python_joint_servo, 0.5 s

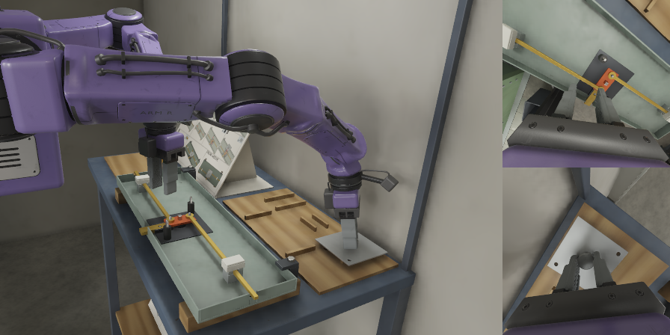R joints 93 18 50 53 86 70 58, 667 -238 39, 15 -15 -98, -70 -71 0, 28. L joints 100 23 72 122 -65 -86 -35, 333 10 122, 1 -1 -100, 37 -93 1, 37. Torso joints 823. Base. Camera 93 -778 483, 47 80 -36, 87 -49 5
right.servo_j([1.626, 0.322, 0.881, 0.917, 1.496, 1.216, 1.013])
right.gripper.move(0.028)
left.servo_j([1.746, 0.400, 1.252, 2.132, -1.134, -1.506, -0.615])
left.gripper.move(0.037)
torso.move(0.823)
base.move(0.000, 0.000, 0.000)

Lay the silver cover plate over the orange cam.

right.servo_j([1.663, 0.337, 0.877, 0.958, 1.492, 1.234, 1.019])
right.gripper.move(0.000)
left.servo_j([1.881, 1.006, 1.053, 2.309, -1.179, -1.514, -0.288])
left.gripper.move(0.044)
